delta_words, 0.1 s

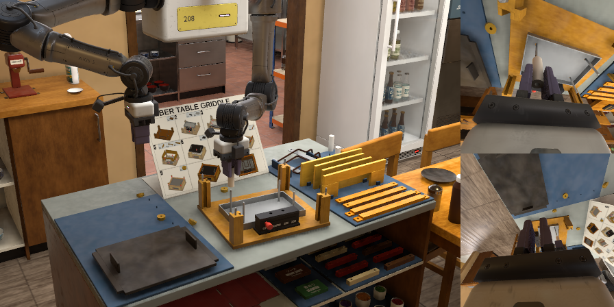R -231 513 1340, 0 100 -1, -42 1 91, 13. L 3 689 1523, 0 100 0, 86 0 51, 19. Base. Camera 846, 0 38 92, 100 0 0

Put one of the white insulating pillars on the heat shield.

R right 0 L down 4 near 1 close 19
